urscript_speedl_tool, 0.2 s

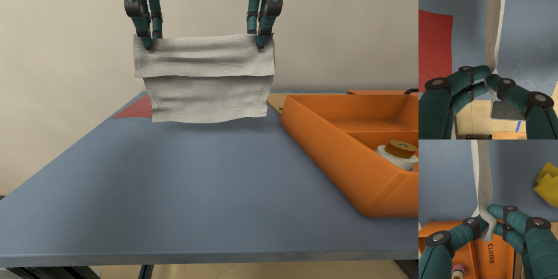R 93 -5 337, 0 100 0, -1 0 100, 0, tips 0 -6 143, 12 7 145, -12 7 145. L -110 -3 333, 0 100 -1, 2 -1 -100, 0, tips 0 7 143, 12 -6 144, -12 -6 144. Base. Head 0 32. Camera 198, 0 53 85, 100 0 0

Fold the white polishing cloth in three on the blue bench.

speedl(in_tool([0.000, 0.011, 0.001, 0.00, 0.00, 0.00]), a=5) # right
rq_move(255) # right
set_thumb([0.000, 0.000, 0.000]) # right
set_index([0.000, 0.000, 0.000]) # right
set_middle([0.000, 0.000, 0.000]) # right
speedl(in_tool([-0.002, -0.012, -0.007, 0.00, 0.00, 0.00]), a=5) # left
rq_move(255) # left
set_thumb([0.000, 0.000, 0.000]) # left
set_index([0.000, 0.000, 0.000]) # left
set_middle([0.000, 0.000, 0.000]) # left
set_base([0.000, 0.000, 0.00])
set_head([0.00, 0.00])
